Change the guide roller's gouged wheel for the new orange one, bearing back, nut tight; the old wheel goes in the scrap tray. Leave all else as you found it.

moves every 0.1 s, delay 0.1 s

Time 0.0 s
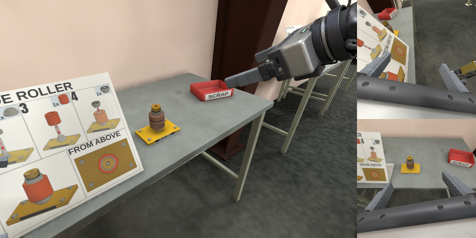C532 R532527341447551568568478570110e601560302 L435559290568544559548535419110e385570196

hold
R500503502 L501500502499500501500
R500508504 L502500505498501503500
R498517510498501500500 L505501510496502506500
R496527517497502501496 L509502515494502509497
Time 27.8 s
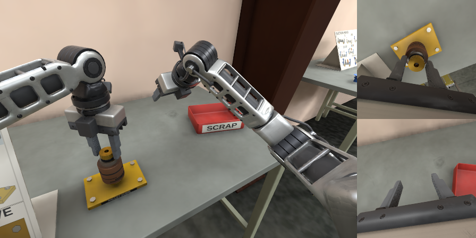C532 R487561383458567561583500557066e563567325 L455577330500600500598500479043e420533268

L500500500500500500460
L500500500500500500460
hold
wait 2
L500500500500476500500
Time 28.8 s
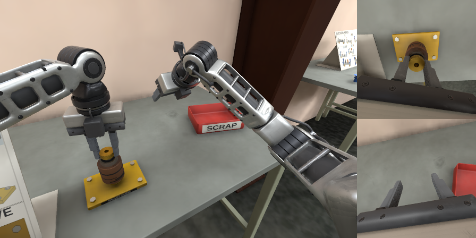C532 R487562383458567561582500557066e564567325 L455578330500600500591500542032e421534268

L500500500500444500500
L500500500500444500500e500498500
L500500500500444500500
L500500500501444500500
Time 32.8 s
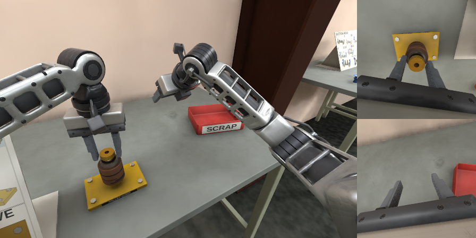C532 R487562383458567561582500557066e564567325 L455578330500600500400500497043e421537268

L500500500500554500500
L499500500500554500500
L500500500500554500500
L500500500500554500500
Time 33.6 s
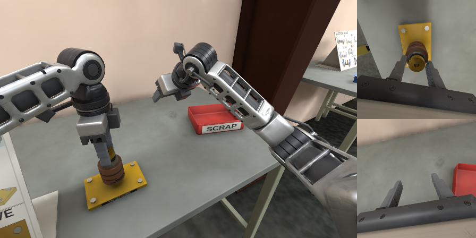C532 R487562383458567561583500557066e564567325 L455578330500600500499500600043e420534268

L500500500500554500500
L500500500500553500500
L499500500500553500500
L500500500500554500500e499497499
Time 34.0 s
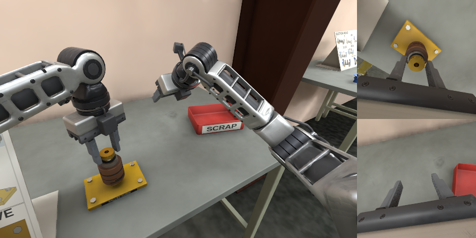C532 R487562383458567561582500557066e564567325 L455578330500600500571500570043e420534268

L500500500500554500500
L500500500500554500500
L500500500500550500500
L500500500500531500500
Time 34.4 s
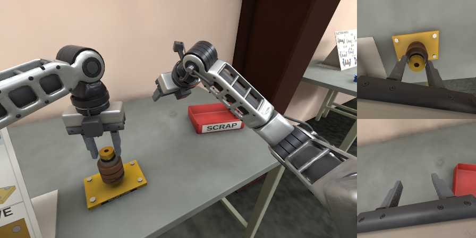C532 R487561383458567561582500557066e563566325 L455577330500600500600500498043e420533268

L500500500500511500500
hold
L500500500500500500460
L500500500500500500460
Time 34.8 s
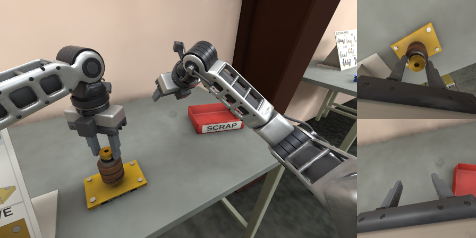C532 R487561383458567561582500557066e563566325 L455577330500600500598500479040e420533268

L500500500500500500467
hold
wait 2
L500500500500477500500e499497499
L500500500500453500500
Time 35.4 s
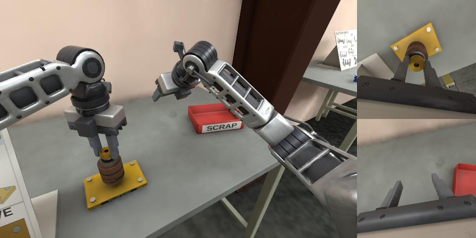C532 R487561383458567561582500557066e564567325 L455577330500600500600500492033e420533268

L500500500500444500500
L500500500500444500500
L500500500500444500500
L500500500500444500500e500499500
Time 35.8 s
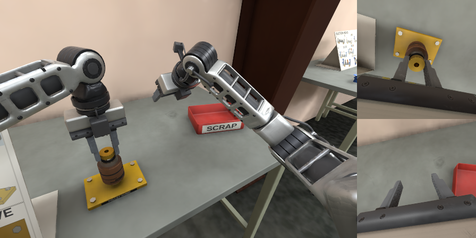C532 R487561383458567561582500557066e564567325 L455577330500600500573500568033e421534268

L500500500500444500500
L500500500500444500500
L500500500500444500500
Re500500501 L500500500500444500500e500499500
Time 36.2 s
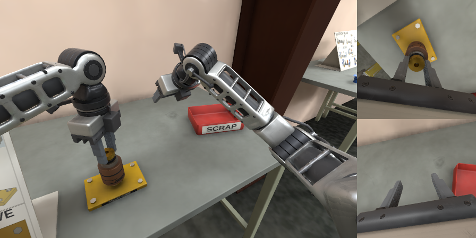C532 R487562383458567561582500557066e564567324 L455578330500600500498500600033e421535268

L499500500500444500500
L499500500500444500500
L500500500500444500500
L500500500500444500500
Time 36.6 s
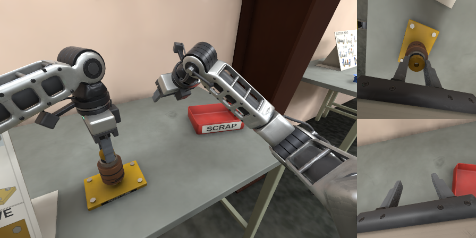C532 R487561383458567561582500557066e564566325 L455577330500600500425500566033e421535268

L500500500500444500500e500500500
L500500500500444500500
L500500500500444500500
L500500500500444500500
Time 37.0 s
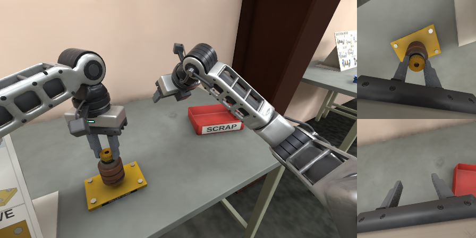C532 R487562383458567561582500557066e564567325 L455578331500600500401500489033e421537268

L500500500500444500500e499500500
L500500500500443500500
L500500500500443500500
L500500500500444500500
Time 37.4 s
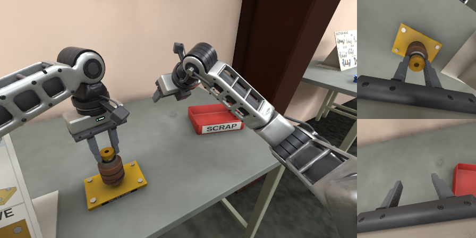C532 R487562383458567561583500557066e564567325 L455577330500600500442500418033e421537268

L500500500500444500500e499501499
L500500500500444500500
L500500500500444500500
L500500500500446500500
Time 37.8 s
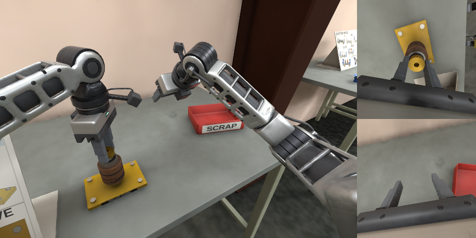C532 R487561383458567561582500557066e564566325 L455577330500600500521500402033e421538268

L500500500500457500500
L500500500500471500510
L500500500500485500500
hold
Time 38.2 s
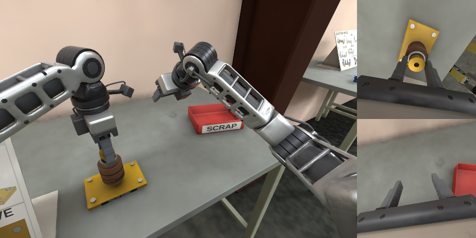C532 R487561383458567561582500557066e564566325 L455577330500600500563500422043e422539269

hold
L500500500500504500500
L500500500500523500500e498495499
L500500500500542500500
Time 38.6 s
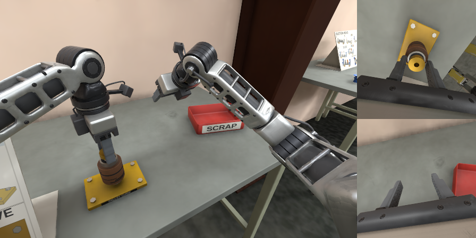C532 R487561383458567561582500557066e564566325 L455577330500600500552500415043e421538268

L500499500500551500500
L500500500500553500500
L500500500500554500500
L500500500500554500500e499495500
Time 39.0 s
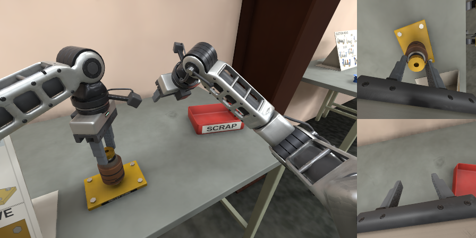C532 R487562383458567561582500557066e564566325 L455577330500600500477500403043e421537268

L500500500500554500500
L500500500500553500500
L500500500500553500500
L500500500500554500500
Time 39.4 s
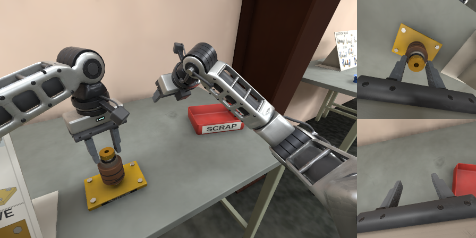C532 R487562383458567561582500557066e564567325 L455577330500600500414500448043e421536268

L500500500500554500500
Re501500500 L500500500500553500500e500495500
L500500500500553501500
L500500500500553500500
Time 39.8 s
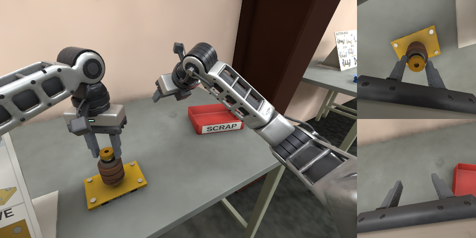C532 R487562383458567561582500557066e564566325 L455577330500600500403500525043e421535268

L500500500500554500500
L500500500500554500500
L500500500500553500500
L500500500500553500500e499496499
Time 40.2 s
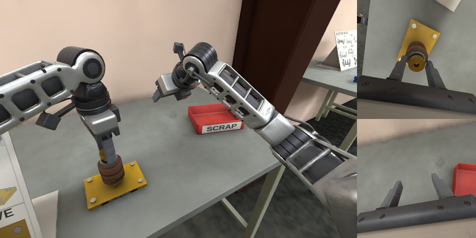C532 R487562383458567561583500557066e564566325 L455577330500600500451500587043e421535268

L500500500500554500500
L500499500500554500500
L500500500500553500500
L500500500500553500500
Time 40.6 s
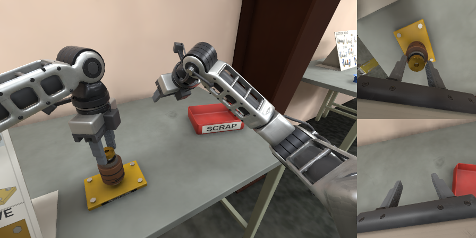C532 R487562383458567561583500557066e564566325 L455577330500600500528500596043e421534268

L500500500500553500500e499496499
L500500500500554500500
L499500500500554500500
L500500500500550500500
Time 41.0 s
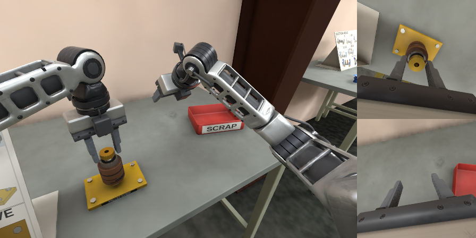C532 R487562383458567561582500557066e564566325 L455577330500600500583500555043e420533268

L500500500500531500500
L500500500500511500500
hold
L500500500500500500460
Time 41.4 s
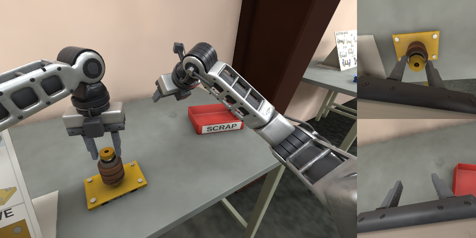C532 R487562383458567561582500557066e564566325 L455577330500600500598500521043e421534268

L500500500500500500460
L500500500500500500466
hold
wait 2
L500500500500477500500
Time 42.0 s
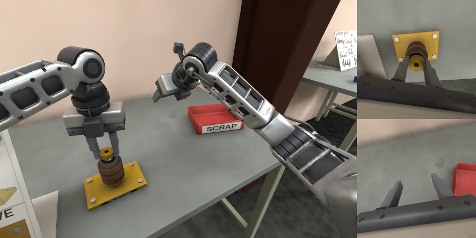C532 R487562383458567561582500557066e564566325 L455577330500600500598500521033e421534268

L500500500500453500500e500500500
L500500500500444500500
L500500500500444500500
L500500500500444500500e499499499
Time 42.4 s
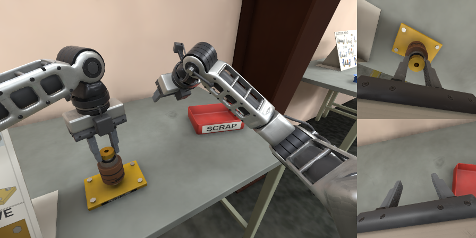C532 R487561383458567561583500557066e564566325 L455577330500600500557500582033e421534268

L500500500500444500500
L500500500500444501500
L500500500500444500500
L500500500500444500500
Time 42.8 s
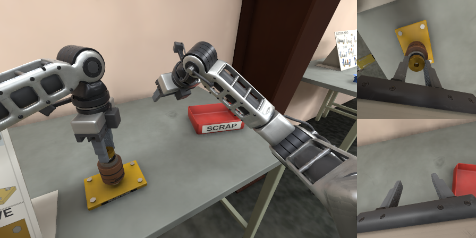C532 R487561383458567561583500557066e564566325 L455577330500600500478500598033e421534268

L500500500500444500500e500499500
L500500500500444500500
L500500500500444500500
L500500500500444500500
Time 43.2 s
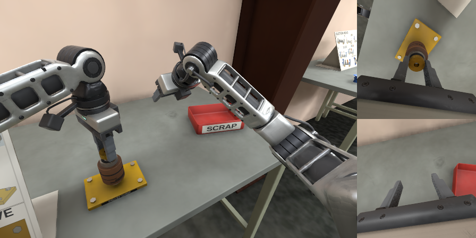C532 R487561383458567561582500557066e564566325 L455577330500600500413500549033e421535268

L500500500500444500500
L500500500500444500500e500498499
L500500500500444500500
L500500500500444500500
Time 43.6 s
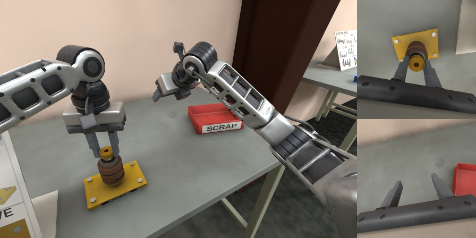C532 R487561383458567561583500557066e564566325 L455577330500600500405500469033e421535268

L500500500500444500500
L500500500500444500500
L500500500500443500500
L500499500500443500500e500500500
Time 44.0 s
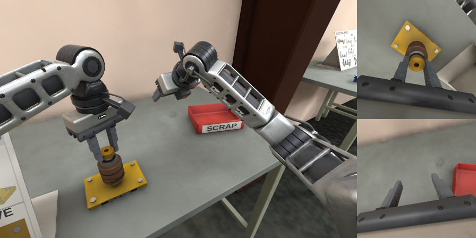C532 R487561383458567561583500557066e564566325 L455577330500600500460500408033e421537269

L500498500500444500500
L500498500500444500500
L500497500500446500500
L500497500500458500500
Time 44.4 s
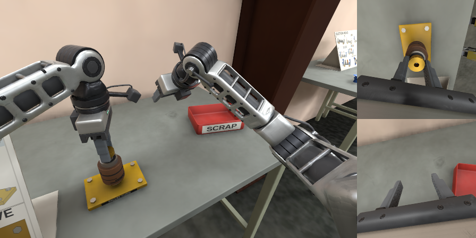C532 R487562383458567561582500557066e564566325 L455576330500600500540500408033e422538269

L500498500500471500500e500496501
L500499500500485500500
hold
hold
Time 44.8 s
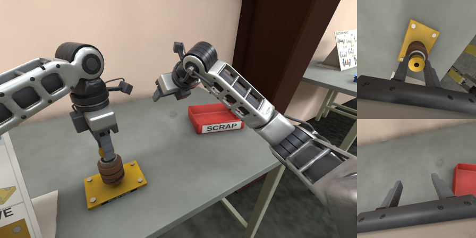C532 R487561383458567561583500557066e564566325 L455575330500600500563500422033e421536269

hold
Le499496501
Re501500499 Le497485498
Le495476496
L500499500e498473497
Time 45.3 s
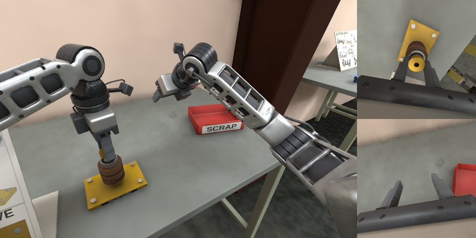C532 R487562383458567561582500557066e564566325 L455576330500600500563500422033e420531268

Le501473498
Le502475497
Le505473497
Le507474496
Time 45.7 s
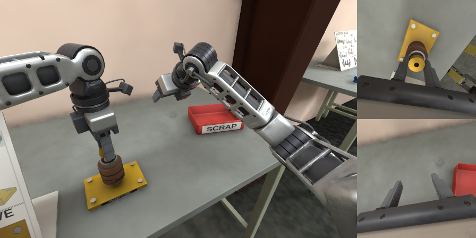C532 R487562383458567561582500557066e564566325 L455576330500600500563500422033e422520267

Le509475497
Le511477497
Le513478497
Le515479497
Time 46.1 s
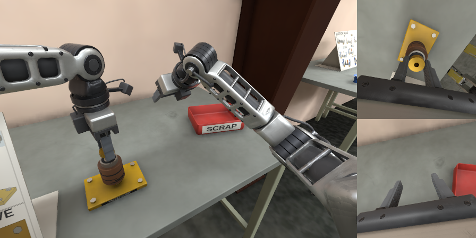C532 R487562383458567561583500557066e564566325 L455576330500600500563500422033e426510265

L500495500
L500490499
L501482496
L502474492502500499500
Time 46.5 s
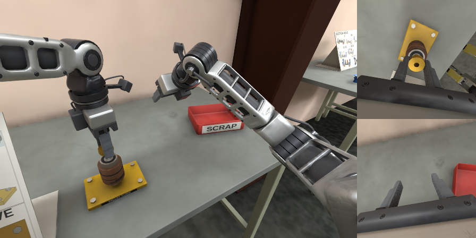C532 R487562383458567561582500557066e564566325 L456572330500600500563500422033e428505264

L505478482505500497500
L508489471507500494500e477472472
R498501495500499500500 L508497464507500493500e474473467
R495501490 L505498462508500492500e471479465
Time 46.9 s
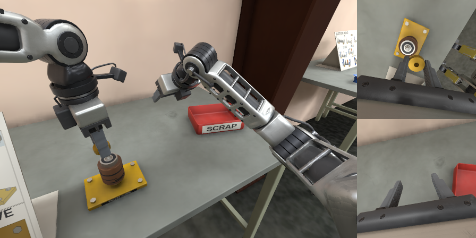C532 R487562382458567561582500557066e564567325 L458566319507599510563503422033e419494253

R489504479499497499500 L502498462509500492500
R482506467498495498500 L497499462509500492500
R478508458498493498500 L493499463509500491500
R476509453498493498500 L488498465510500491500
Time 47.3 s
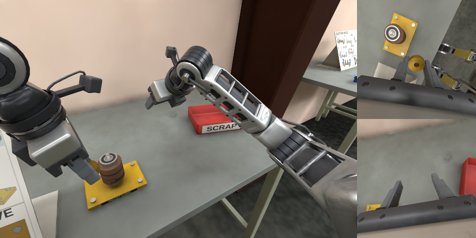C532 R480564369455569557578500562066e562569324 L457565303519595524564506423033e406488235

R475509451498493498500 L484498466510500491500
R475508452498492498500e479510499 L481498468509501492500
R475509452497492498500 L477499471509501492500e469517448
R475509451497492498500e480501502 L474498474509500492500e469527445
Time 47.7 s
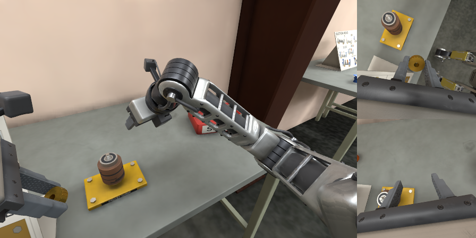C532 R470568348451572549571500571066e553573324 L449564289531587538564510424033e391493213

R477508454498493498500e483493506 L471498476508500492500e471538444
R479508458498493498500e484489507 L469499478508500493500
R483506467498494498500e486489506 L469499481508500493500
R489504478e492488506 L469498483508500494500
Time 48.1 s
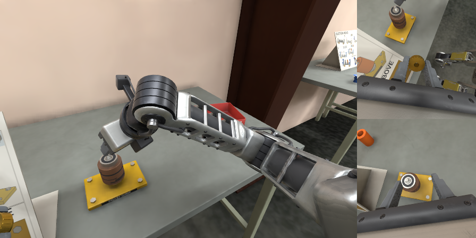C532 R461571330449575543563500577066e547569326 L436564279540577549566512426033e382511189

R495503489499498500500e497492504 L474499487506500495500e496539462
L483499492503500497500e499528477
R500500500 L491499496501500499500
hold
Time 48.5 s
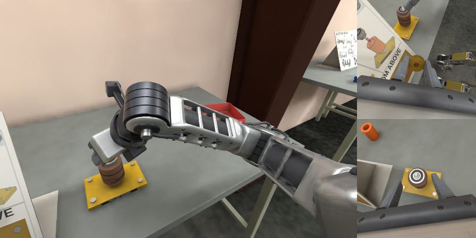C532 R459572327448575541562500578066e546567327 L428563275544572553566513426033e381523177

L499500500
hold
R500500500500500500497
R498502501
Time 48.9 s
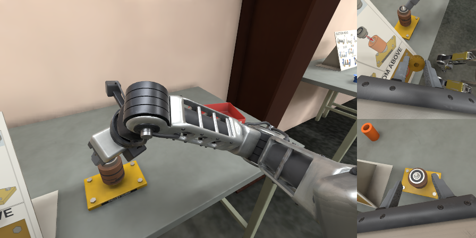C532 R459572327448575541562500578063e546567327 L428563275544572553566513426033e381523177

R496506503500500500494
R492513507
R489519510500500500497
R489518508
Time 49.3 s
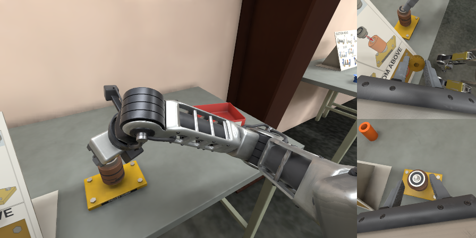C532 R456577330448575541562500578054e546569326 L428563275544572553566513426033e381523177

R492513506
R496507503
hold
R500500500
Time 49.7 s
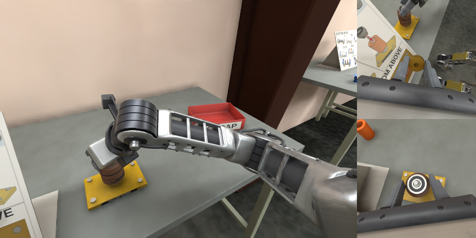C532 R454580331448575541562500579054e545570325 L428563275544572553566513426033e381523177

R500500500500500500460
R500500500500500500460
R500500500500500500460
R500500500500500500490
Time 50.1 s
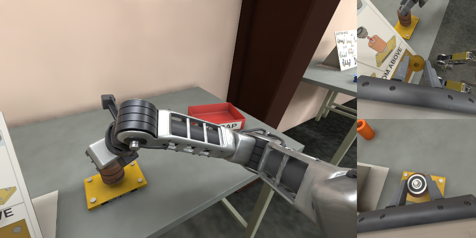C532 R454580331448575541562500579040e545570326 L428563275544572553566513426033e381523177

R500500500500500500490
R500500500500500500490
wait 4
R500493500
R500485501
R503472502500501500500
R510466505500502500500
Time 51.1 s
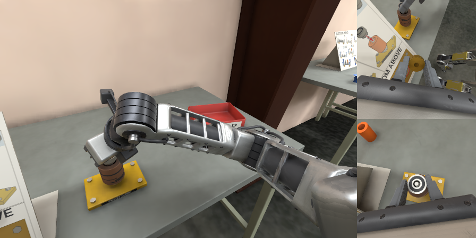C532 R454574332448575541562500578040e544568327 L428563275544572553566513426033e381523177

R526479514500504500500
R541497522500506500500
R549507526500508500500
R548511526500508500500
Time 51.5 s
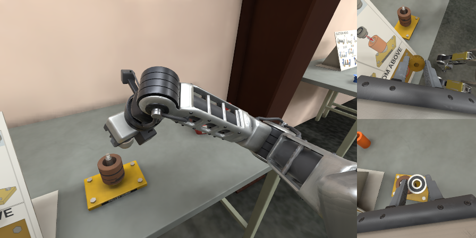C532 R469570340452575545569500573040e557565327 L428563275544572553566513426033e381523177

R542522522500507500500
R535534518501505500500
R522544512501503500500
R510548505500502499500
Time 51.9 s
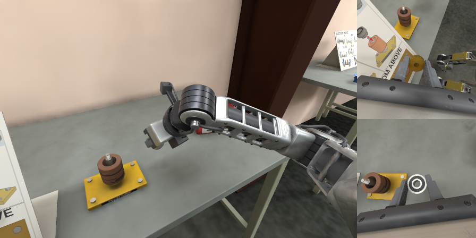C532 R484584348455575549574500567040e577566319 L428563275544572553566513426033e381523177

R503542501
R501531500500500500500
R500520500
R500513500500500500516
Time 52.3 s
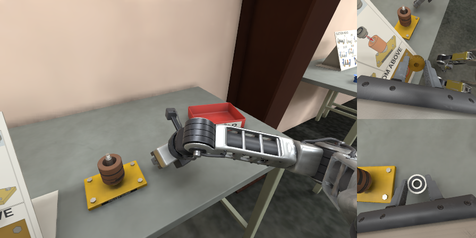C532 R485598348456575549575500567040e580570315 L428563275544572553566513426033e381523177

hold
R500502499
hold
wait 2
R501495499500500500503
